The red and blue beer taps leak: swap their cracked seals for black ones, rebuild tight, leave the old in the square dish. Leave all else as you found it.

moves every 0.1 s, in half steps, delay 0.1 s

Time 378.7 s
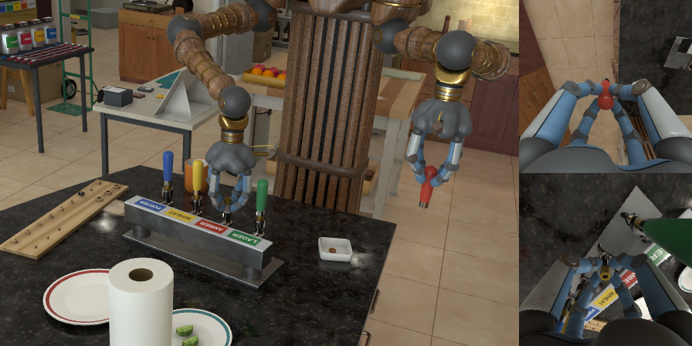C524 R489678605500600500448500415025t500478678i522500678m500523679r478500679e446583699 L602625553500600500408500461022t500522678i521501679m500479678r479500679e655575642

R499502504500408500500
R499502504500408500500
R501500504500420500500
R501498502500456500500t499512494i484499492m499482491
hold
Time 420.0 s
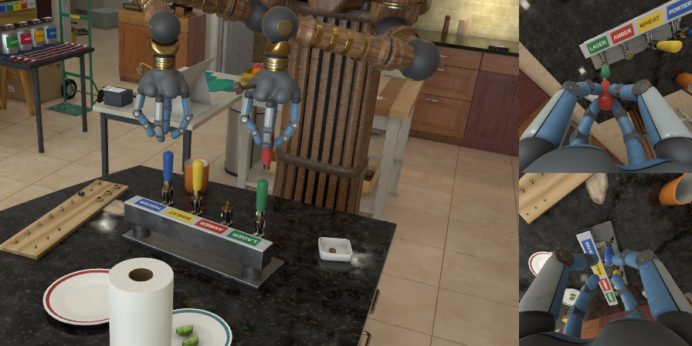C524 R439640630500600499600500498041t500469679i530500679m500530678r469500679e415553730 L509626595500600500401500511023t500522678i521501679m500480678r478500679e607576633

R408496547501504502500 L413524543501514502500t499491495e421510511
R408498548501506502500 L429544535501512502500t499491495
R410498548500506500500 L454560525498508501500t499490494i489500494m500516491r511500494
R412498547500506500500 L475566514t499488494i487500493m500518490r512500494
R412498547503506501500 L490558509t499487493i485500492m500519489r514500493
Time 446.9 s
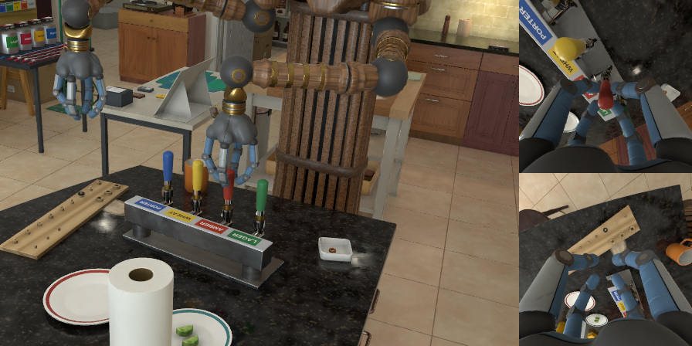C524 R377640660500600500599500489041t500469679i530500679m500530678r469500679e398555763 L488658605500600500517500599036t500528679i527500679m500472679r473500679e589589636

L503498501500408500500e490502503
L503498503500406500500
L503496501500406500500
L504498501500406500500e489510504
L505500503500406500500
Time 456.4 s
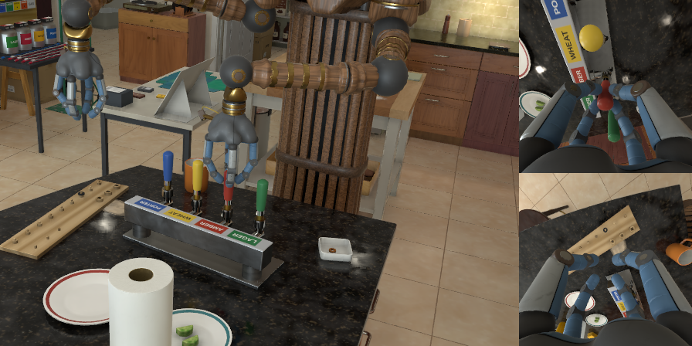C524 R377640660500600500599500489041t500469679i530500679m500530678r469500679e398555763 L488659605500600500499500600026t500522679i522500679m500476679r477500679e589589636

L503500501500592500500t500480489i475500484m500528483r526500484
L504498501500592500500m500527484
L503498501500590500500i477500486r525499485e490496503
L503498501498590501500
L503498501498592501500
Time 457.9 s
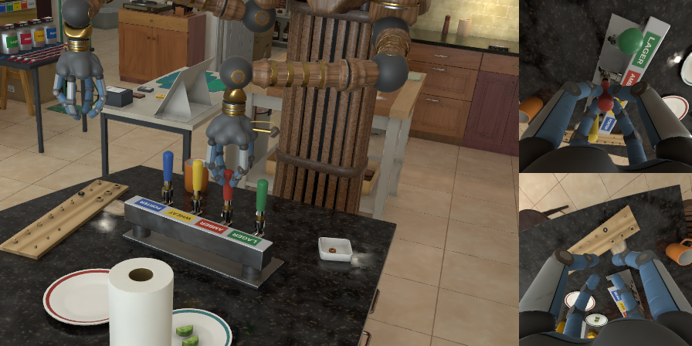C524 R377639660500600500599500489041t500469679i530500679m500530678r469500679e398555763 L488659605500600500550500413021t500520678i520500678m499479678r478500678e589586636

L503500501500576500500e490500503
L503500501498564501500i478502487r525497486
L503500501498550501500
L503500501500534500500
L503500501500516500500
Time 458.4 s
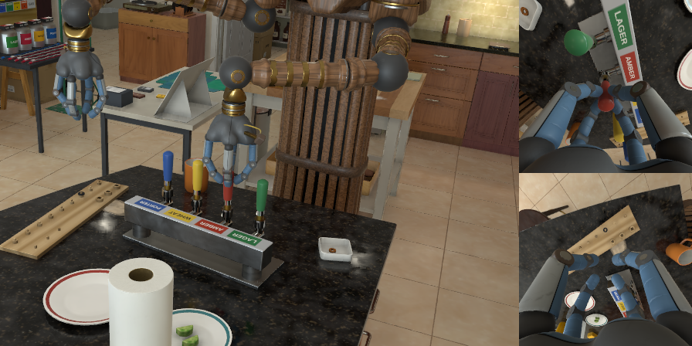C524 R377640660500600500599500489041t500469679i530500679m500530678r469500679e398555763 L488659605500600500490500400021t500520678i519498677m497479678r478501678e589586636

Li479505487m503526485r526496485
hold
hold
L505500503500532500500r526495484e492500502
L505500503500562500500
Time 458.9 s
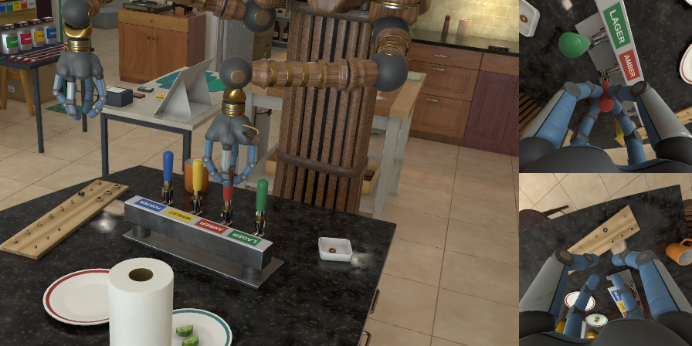C524 R377640660500600500599500489041t500469679i530500679m500530678r469500679e398555763 L488659605500600500483500401021t500520678i519499677m497479678r478501678e589586636

L503500501500546500500
Lt499483490i481509488m508526485r526491484
Lt499483490i482511489m511526485r526489484
hold
Lt499487493i486504492m504520489r521496489
L503498503t500496498i495503498m503507497r507497497
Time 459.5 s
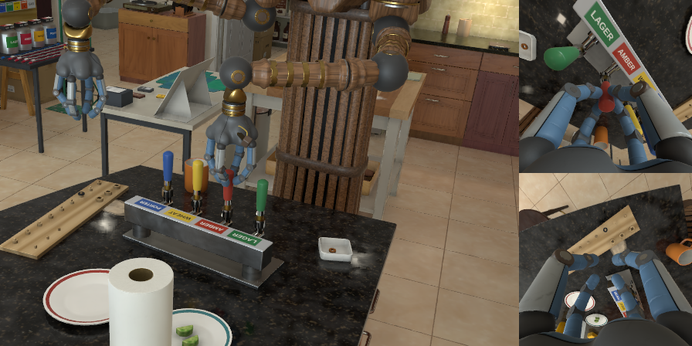C524 R377640660500600500599500489041t500469679i530500679m500530678r469500679e398555763 L488659605500600500459500409020t500519678i518496677m493479678r477504678e589586636

Lt500501500i501500500m500499500r499500500
Lt500501500
L501498502t500501500i502501500m501498500r499499500
L503496501t500502500i502501500m501498500r498499500
Lt500506499i506502500m502494500r494498500
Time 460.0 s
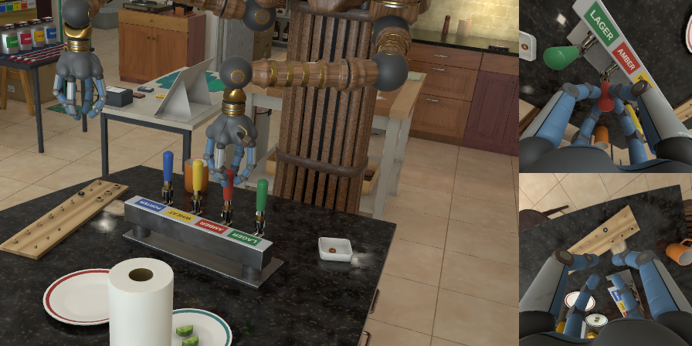C524 R377640660500600500599500489041t500469679i530500679m500530678r469500679e398555763 L488659605500600500458500409025t500522679i520495677m492477678r476505678e589586636

L504490501t500510499i510504500m504493500r493498500
L504484501t500507500i510504501m505494500r496497500
L503472503i506503501m505497500e490482501
L503458503
L503448501r500499500
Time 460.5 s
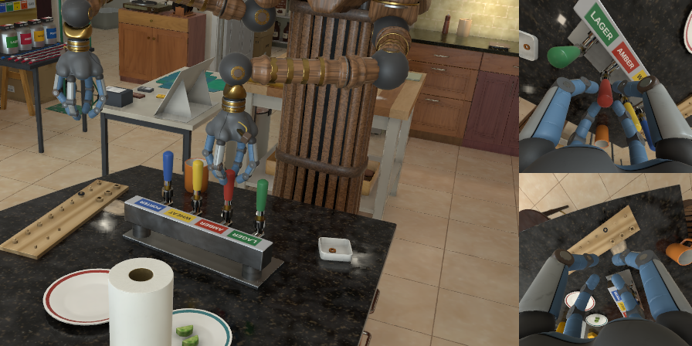C524 R377640660500600500599500489041t500469679i530500679m500530678r469500679e398555763 L488656605500600500458500409041t500531679i531499678m498470678r470501678e589584636

L499442503
L487436513
L469428521500502500500e456462512
L445440532e435470519
L426458543500502500500e418480526
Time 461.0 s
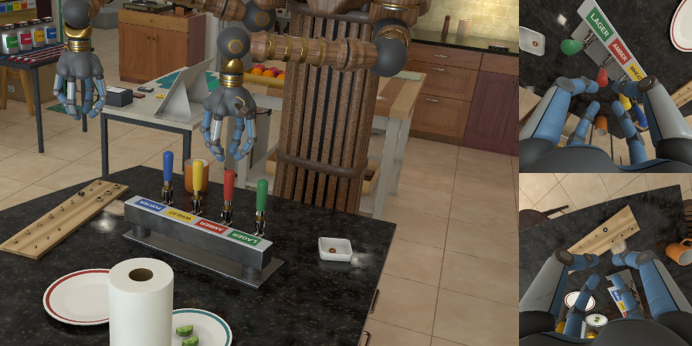C524 R377640660500600500599500489041t500469679i530500679m500530678r469500679e398556763 L484639607500600500457500410041t500531679i531500678m500470678r470500678e585575637

L415482550500502500500e407494532
L410494552e405500539
L410502554500502500500e399506545
L412506554498504501500e403510550
L421514549499504503500e411512550
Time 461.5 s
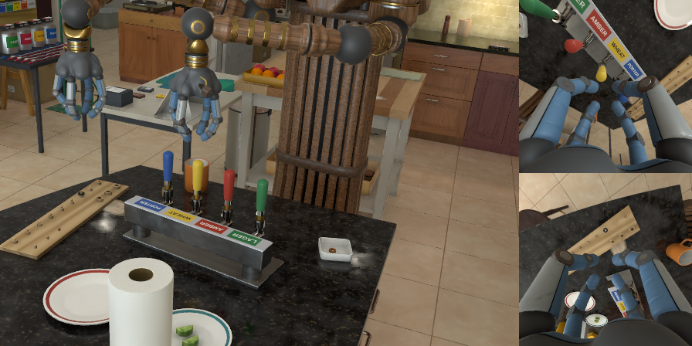C524 R377640660500600500599500489041t500469679i530500679m500530678r469500679e398555763 L460634620501600500456501410041t500531679i531500678m500470678r470500678e562572645

L435526540e425514547
L460532526e446522534
L483534514e466524519
L499526504
L504512501
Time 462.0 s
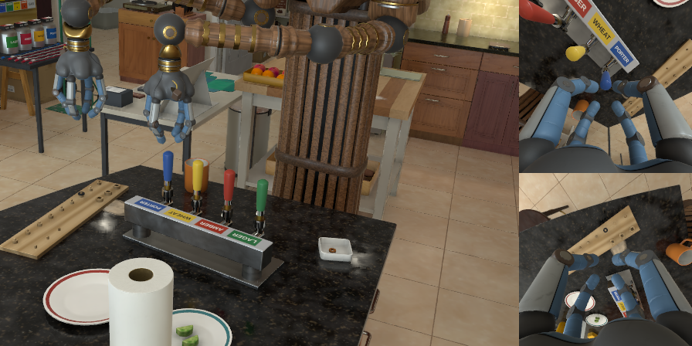C524 R377640660500600500599500489041t500469679i530500679m500530678r469500679e398555763 L444642629501600500454500411041t500531679i531500678m500470678r470500678e547576654

L504502501
L503500503
L504500505
hold
hold
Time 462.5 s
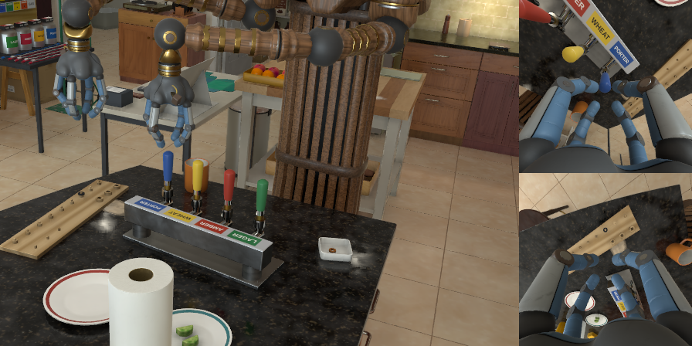C524 R377640660500600500599500489041t500469679i530500679m500530678r469500679e398555763 L444644629500600500454500411041t500531679i531500678m500470678r470500678e547577654

L504498501
hold
hold
L505508503
L507522502
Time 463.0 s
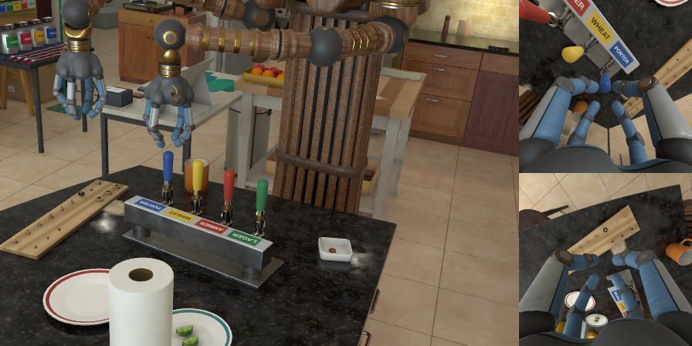C524 R377640660500600500599500489041t500469679i530500679m500530678r469500679e398555763 L444644629500600500454500411041t500531679i531500678m500470678r470500678e547577654

L507536502
L504542501
L504542501
L504538501
L503528503
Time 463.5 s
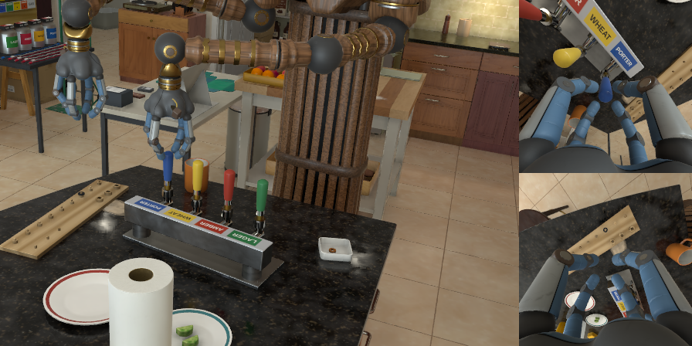C524 R377640660500600500599500489041t500469679i530500679m500530678r469500679e398555763 L445654629500600500454500411041t500531679i531500678m500470678r470500678e547583654

L503520503
L505510503
hold
hold
hold
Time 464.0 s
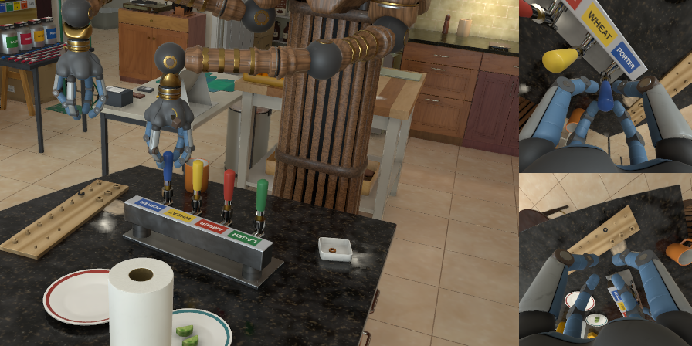C524 R377640660500600500599500489041t500469679i530500679m500530678r469500679e398555763 L445659629500600500454500411041t500531679i531500678m500470678r470500678e548586654

Lt500495500i497500501m500504501r504500501
hold
L503496503t500495500i496500500m500505500r505500500
Lt500495500i494500500m500506500r506500500
Lt500495500m500506500r506500500
Lt500495500i495500500m500506500r506500500
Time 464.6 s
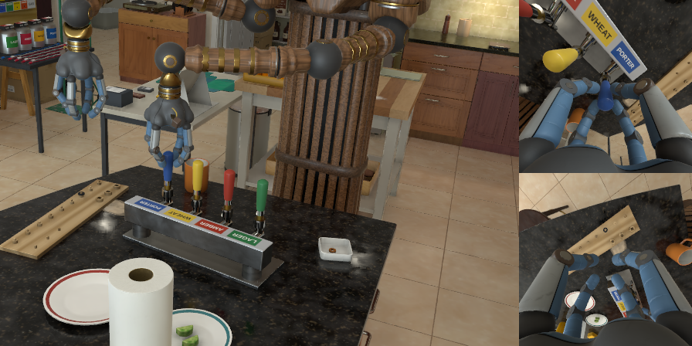C524 R377640660500600500599500489041t500469679i530500679m500530678r469500679e398555763 L445659629500600500454500411030t500525679i527500679m500475679r475500679e548586654

Lt500495500i494500500m500501499r503500499
Lt500500499i494500500r501499499
Lt500496498i495501498m500507497r507500497
Lt500490495i487501492m500518492r517500492
Lt500486493i482501489m501523489r523500488
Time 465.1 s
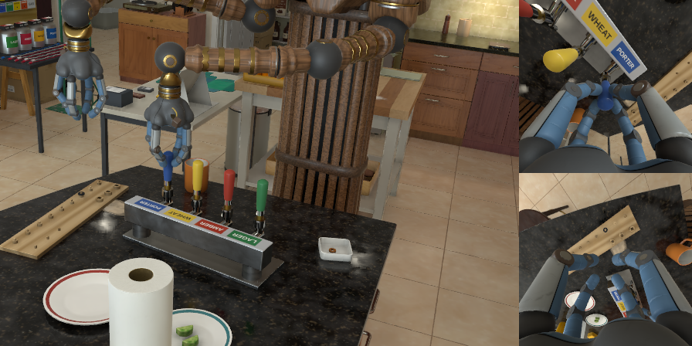C524 R377640660500600500599500489041t500469679i530500679m500530678r469500679e398555763 L445659629500600500454500411025t500522679i521499680m499477679r477500680e547586654

Li482500489m500521489r521500488
L504498501500494500500r520499489e489496510
L504498501500484500500t500485492i480500488m500523487r523499487
L505498503500474500500t500487493i483499490m499520489r520500489
L505498503500466500500i482499490
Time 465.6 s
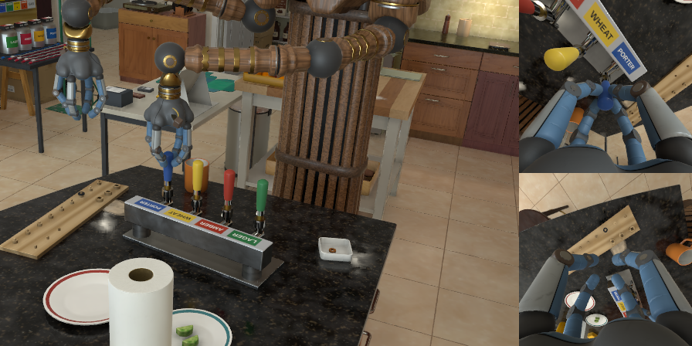C524 R377640660500600500599500489041t500469679i530500679m500530678r469500679e398555763 L445659629500600500460500409022t500520679i521500679m501479679r479500679e547585654

L505498503500458500500
L504498501500450500500
L504498501500438500500t500486493i480497489m495521489r520503489e489498510
L505496503500426500500t500485491i477495486m493524486r521505487
L505496503500416500500t500483490i474493484m491526484r523507486
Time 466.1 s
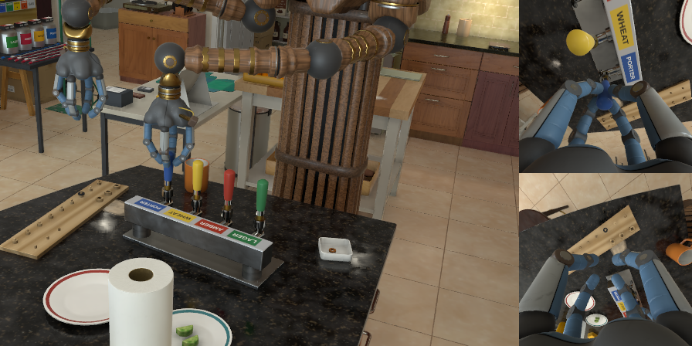C524 R377640660500600500599500489041t500469679i530500679m500530678r469500679e398555763 L445659629500600500503500400021t500520679i522503679m505479679r481497678e547585654

L505496503500410500500t500482490i473493483m490527484r524507485
L504496501500408500500t500484491i476494486m492524486r522505487e487502511
L504496501500408500500t500483490i475496484m496527484r526503484
L503496501500408500500i476498485m498527484r527502484
L503496503500406500500e487502511
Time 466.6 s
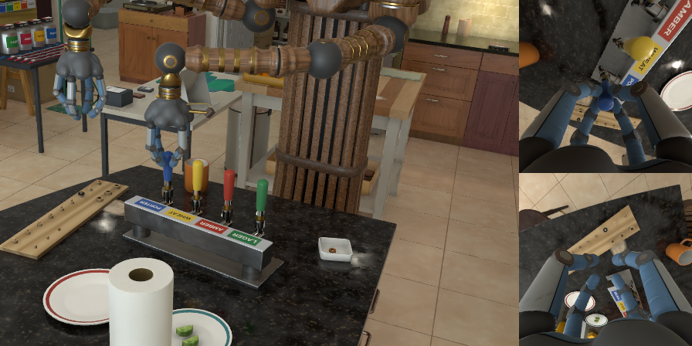C524 R377640660500600500599500489041t500469679i530500679m500530678r469500679e398555763 L445659629500600500576500435021t500520678i520499678m499479679r479501679e548585653

L505496503500406500500
L505496503500408500500
L504496501500408500500e487502511
L504496501500408500500
L505496503500408500500e482500510
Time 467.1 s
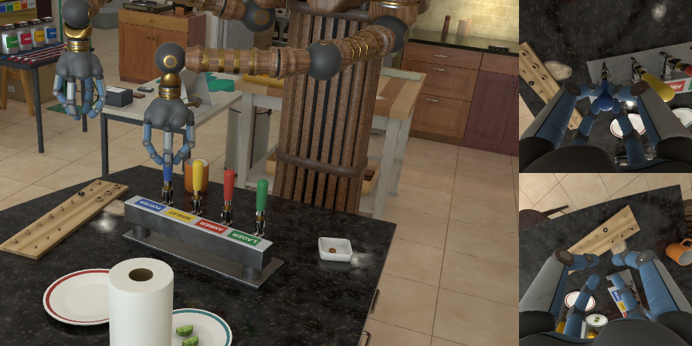C524 R377640660500600500599500489041t500469679i530500679m500530678r469500679e398555763 L445659629500600500598500519021t500520678i520499678m499479679r479501679e548586654

L505496503500408500500
L504496501500408500500
L504496501500408500500e485502511
L505496503500408500500
L505496503499408503500
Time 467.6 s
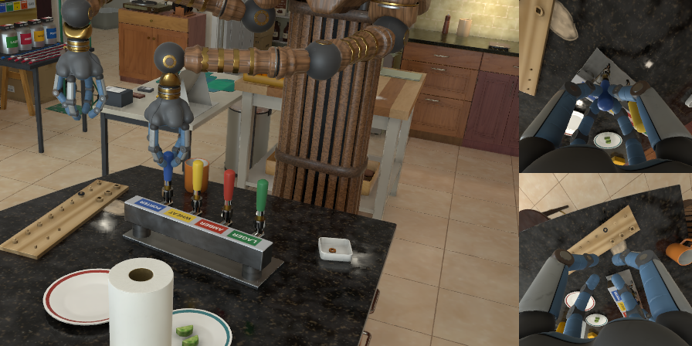C524 R377640660500600500599500489041t500469679i530500679m500530678r469500679e398555763 L445659629501600500548500588021t500520678i520499678m499479679r479501679e547586654

L505496503499408503500e491502505
L505496503500408500500
L503496501500408500500m499527483r528501483
L503496501500408500500e485502511
L505496503498412501500
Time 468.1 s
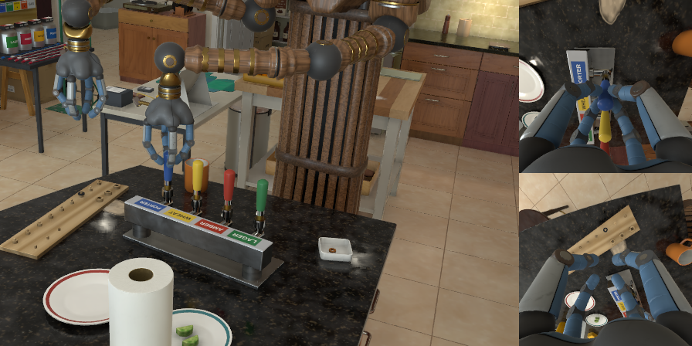C524 R377640660500600500599500489041t500469679i530500679m500530678r469500679e398555763 L445659629500600500462500593021t500520678i520499678m499479679r479501679e547587654

L505496503498440501500
hold
Lt500484491i478499487m498526485r526501485
Lt500488493i483498490m498520489r520501489
Li483498491
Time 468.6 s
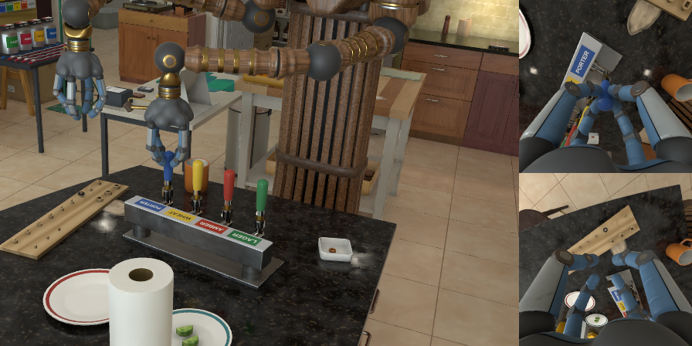C524 R377640660500600500599500489041t500469679i530500679m500530678r469500679e398555763 L445659629500600500426500568022t500520678i520499678m499479679r479501679e547587654

hold
Lt500492497i490499495m499513494r513500494
L504496501500504500500t500499499i498500499m500502499r502500499
L504498501500508500500t500501500i501500500m500499500r499500500
L503498503500510500500t500501500m500499500r499500500
L503498503498518501500t500502499i502500499m500499499r499500499
L503498503499534503500t500502499i502500499m500498499r498500499
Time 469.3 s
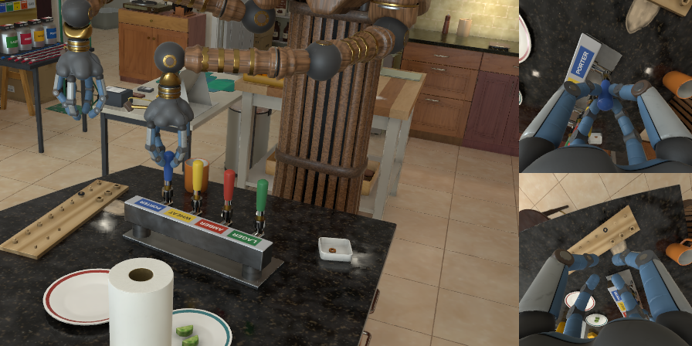C524 R377640660500600500599500489041t500469679i530500679m500530678r469500679e398555763 L445658629500600500430500571026t500522679i522499679m499477680r477501680e547587654

L504498501501554502500t500505500i505500500m501495499r495499499e485498507
L504498501500574500500m501496500r496499500
L505496503500586500500i503501501
L505498503500590500500e484500509
L504498501500592500500
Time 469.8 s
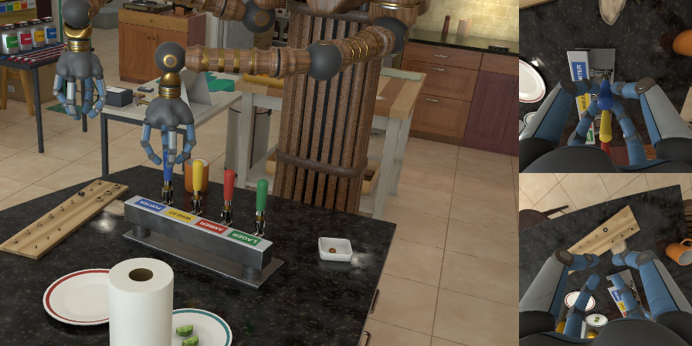C524 R377640660500600500599500489041t500469679i530500679m500530678r469500679e398555763 L445658629500600500480500598035t500527679i527499679m500472679r473500679e548586654

L503498503500592500500
L503500503500592500500e487498511
L503498501500592500500
L504496501500592500500
L505498503500592500500
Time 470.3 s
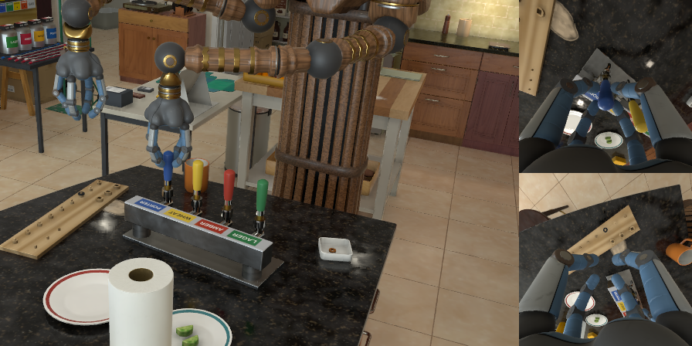C524 R377640660500600500599500489041t500469679i530500679m500530678r469500679e398555763 L445659629500600500563500578035t500527679i527500679m500472679r473500679e547585654

L505498503500592500500e489500510
L505498503500592500500m500501500
L503496503498592501500
L503498503498592501500e486502509
L505498503500592500500
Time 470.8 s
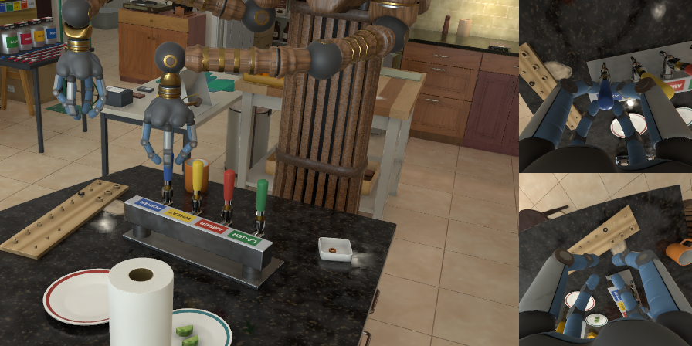C524 R377640660500600500599500489041t500469679i530500679m500530678r469500679e398555763 L445658629500600500600500500035t500528679i527500679m500473679r473500679e548586654

L504498501500592500500e482498510
L504498501500592500500
L503496501500592500500
L503498503500592500500e485504511
L503498503498592501500
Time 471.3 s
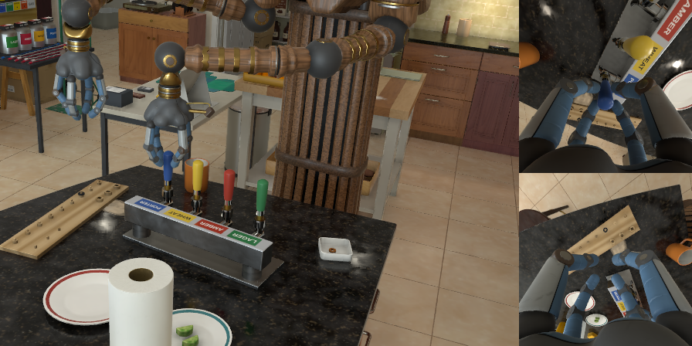C524 R377640660500600500599500489041t500469679i530500679m500530678r469500679e398555763 L445659629500600500563500423035t500528679i527500679m500473679r473500679e547585654

L505498503498592501500e490502507
L505498503500592500500
L505496503500592500500e484500509
L503498503500592500500
L503498501500592500500
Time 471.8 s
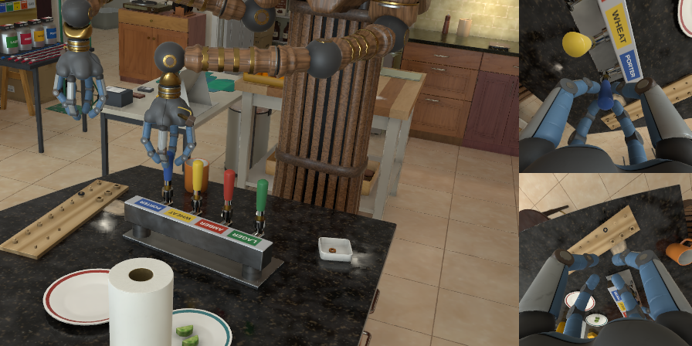C524 R377640660500600500599500489041t500469679i530500679m500530678r469500679e398555763 L445659629500600500480500402035t500528679i527500679m500473679r473500679e547585654

L504498501500592500500e490500509
L505498503501592502500
L505496503501590502500
L505498503500564500500
hold
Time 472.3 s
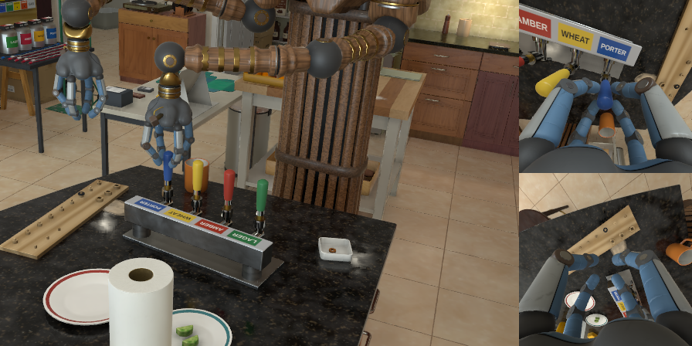C524 R377640660500600500599500489041t500469679i530500679m500530678r469500679e398555763 L445659629500600500412500453035t500528679i527500679m500473679r473500679e547585654

L503498501500504500500
hold
hold
L505498503498496501500t500499500i498500500m500502500r501500500e490498507
L505498503498492501500t500495500i495500500m500506500r505500500e490496507
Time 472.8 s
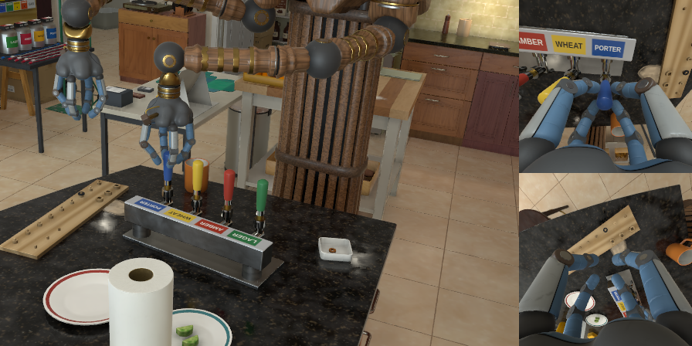C524 R377640660500600500599500489041t500469679i530500679m500530678r469500679e398555763 L444659629500600500407500464035t500528679i527500679m500473679r473500679e547585654

L505496503500490500500i494500500
L505498503500486500500t500495500i494500500m500506500r506500500
L503498501501470502500t500495500i494500500m500506500r506500500
L503500501501452502500t500500499i499500499m500501499r506500500
L505500503500432500500t500496497i492499495m500508495r507500496e489504510
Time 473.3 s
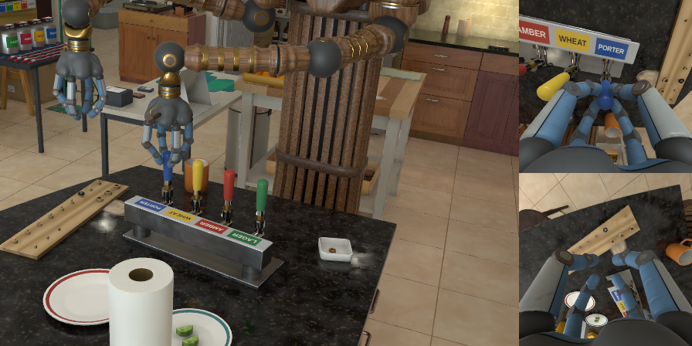C524 R377640660500600500599500489041t500469679i530500679m500530678r469500679e398555763 L444658629500600500413500450025t500523680i522500680m500478680r478500680e547585654

L505500503500414500500t500491495i485499492m499515492r513500492
L503498501500406500500t500487493i480499489m499520489r517501489e485500511
L504496501500406500500t500488494
L504496501500406500500
L505496503500406500500i481498490m499518490
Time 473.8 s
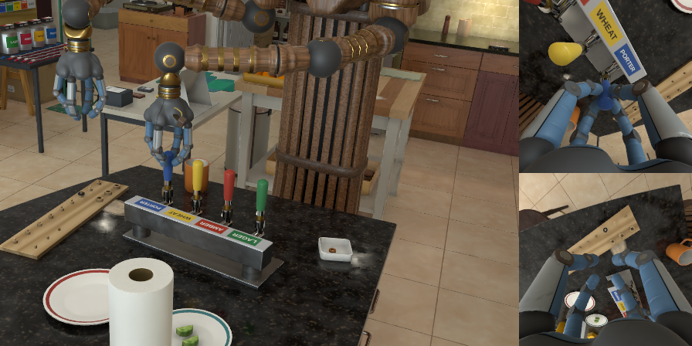C524 R377640660500600500599500489041t500469679i530500679m500530678r469500679e398556763 L445659629500600500475500403022t500522678i521501679m501480679r480500679e547585654

L505496503500406500500e487502511
L503496503498406501500
L503496501498406501500e487498511
L505496503501406502500
L504496501501406502500
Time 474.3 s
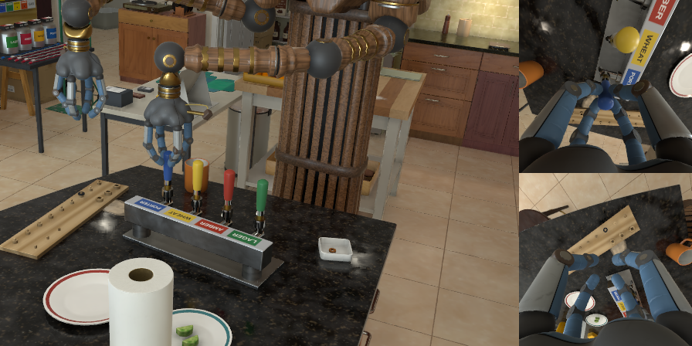C524 R377640660500600500599500489041t500469679i530500679m500530678r469500679e398555763 L445659629500600499560499420022t500521678i521501679m501480679r479500679e547585654

L504496501500406500500e485502511
L504496501500406500500
L503496503500406500500
L505496503500406500500e489502510
L505496503500406500500
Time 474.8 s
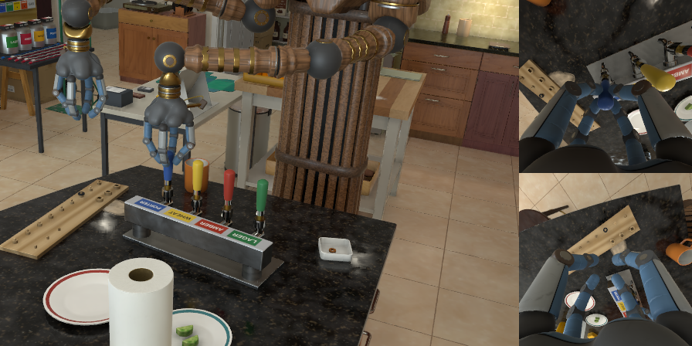C524 R377640660500600500599500489041t500469679i530500679m500530678r469500679e398555763 L445659629500600500600500498022t500522678i521501679m500480679r479500679e547586654

L504496501500406500500
L504496501498406501500e490502509
L505496503498406501500
L505496503501406502500
L503496503501406502500i482497490m498518490r517502490e486502509
